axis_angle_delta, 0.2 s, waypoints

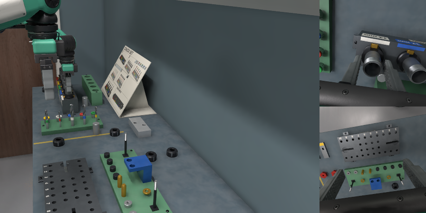R 461 -425 333, 0 0 -100, 0 100 0, 110. L 573 192 121, -1 0 -100, 2 100 0, 42. Base. Camera 436 -1146 568, 39 84 -38, 91 -40 6

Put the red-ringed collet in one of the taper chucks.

right position: 0.0 0.0 0.0
left position: 0.0 0.0 1.1; rotation: -0.70 -0.70 0.13 0.1
base: 0.0 0.0 0.0
